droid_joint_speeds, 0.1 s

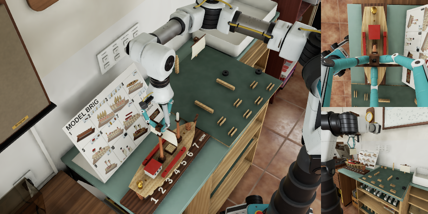R joints 96 31 -82 88 -86 97 -57, 538 -45 1142, 4 6 -100, 43 -90 -4, 18, tips 0 -17 199, 14 8 198, -12 6 198. Torso joints 438. Base. Camera 458 686 2112, 7 -64 -76, -100 -4 -6

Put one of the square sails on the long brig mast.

[-0.09, 0.03, -0.03, 0.04, -0.07, -0.08, 0.00, 0.99, 0.000, 0.000, 0.000, 0.000, 0.000, 0.000, 0.000, 0.000, 0.000, 0.000, 0.000, 0.000, 0.00]
